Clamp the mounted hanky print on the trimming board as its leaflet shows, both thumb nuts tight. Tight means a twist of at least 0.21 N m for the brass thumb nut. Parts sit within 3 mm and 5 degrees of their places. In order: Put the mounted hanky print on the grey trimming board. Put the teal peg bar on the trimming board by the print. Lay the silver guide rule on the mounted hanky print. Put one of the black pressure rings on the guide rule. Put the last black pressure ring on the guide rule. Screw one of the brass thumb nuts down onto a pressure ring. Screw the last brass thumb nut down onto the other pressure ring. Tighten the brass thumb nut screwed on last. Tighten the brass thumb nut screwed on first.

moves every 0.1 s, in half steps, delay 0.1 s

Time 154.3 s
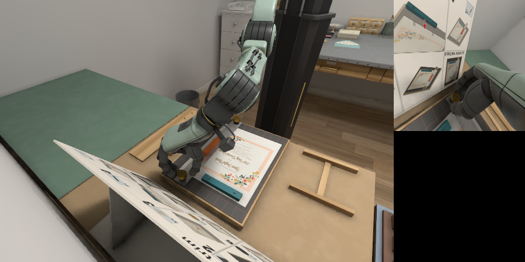C538 R485601338499600499401499514036t519529649i531583650m508584650r487548579e546541420

R517482523490478507500
R520490531489474509500
R522494533489470509500
R524498536489468511500
R526496538489466511500
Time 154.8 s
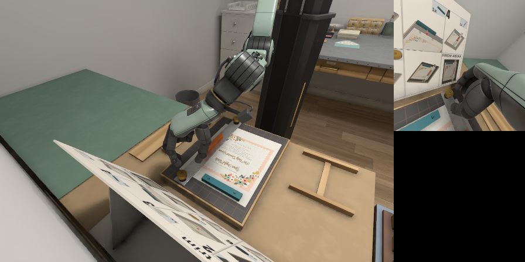C538 R490596344493599489401493493036t519529649i531583650m508584650r487548579e552557437

R528498538491466511500
R526498538493466512500
R526500538495466512500
R526500538495466512500
R526500538497466512500
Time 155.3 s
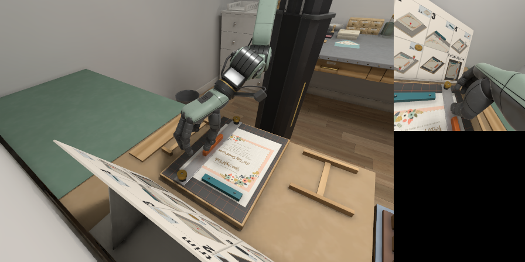C538 R497595354487597479409480463036t519529649i531583650m508584650r487548579e560569459

R526500538499466512500
R526500536499466510500
R526500536499466510500
R526500538501466510500
R528502538503466510500
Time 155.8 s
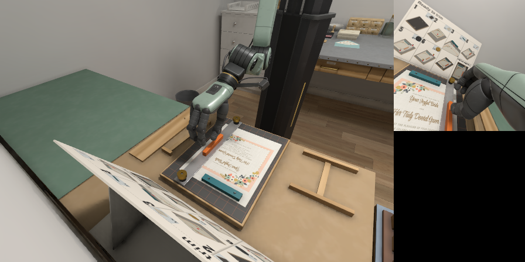C538 R504594364484595473429470436036t519529649i531583650m508584650r487548579e566573477

R526502538503466510500
R526502538505466508500
R526502536507466508500
R526502536507466508500
R526502536508466507500
